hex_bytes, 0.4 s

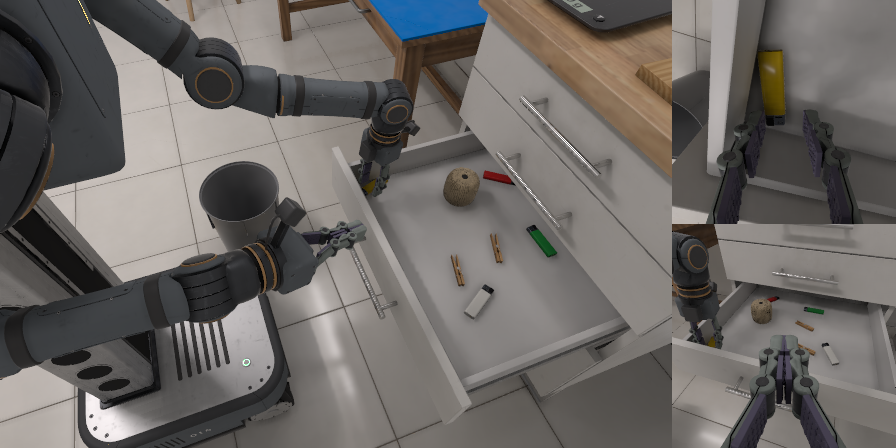R 24 509 352, 77 31 56, 59 0 -81, 0. L 81 733 648, -11 99 0, 60 7 -80, 36. Camera 1235, 0 81 58, 100 0 0

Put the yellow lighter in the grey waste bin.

800800800800800800FFF7D67DC86980A8337FCA86
